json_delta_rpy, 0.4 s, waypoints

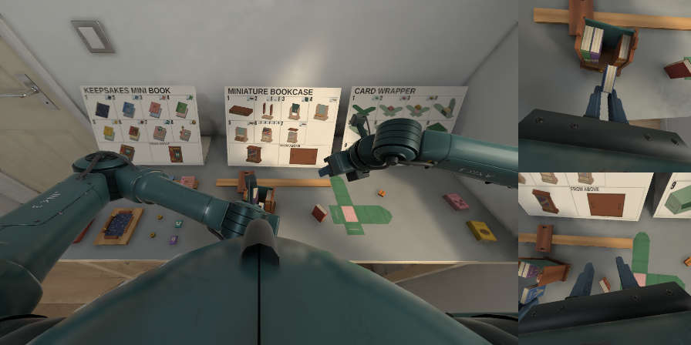R 430 -204 166, 45 14 -88, 28 -96 -1, 40. L 313 3 91, 44 -10 -89, -23 -97 -1, 13. Base. Head 0 50. Camera 106 0 540, 65 0 -76, 0 -100 0

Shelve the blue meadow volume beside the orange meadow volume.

{"right": {"position": {"x": -0.7, "y": -0.9, "z": -1.2}, "rotation": {"roll": -0.3, "pitch": 0.3, "yaw": -0.1}}, "left": {"position": {"x": 5.9, "y": -0.3, "z": -6.2}, "rotation": {"roll": -0.1, "pitch": -0.2, "yaw": 0.6}, "grip": 0.08}, "base": {"forward": 0.0, "left": -0.2, "turn_left": 0.0}}
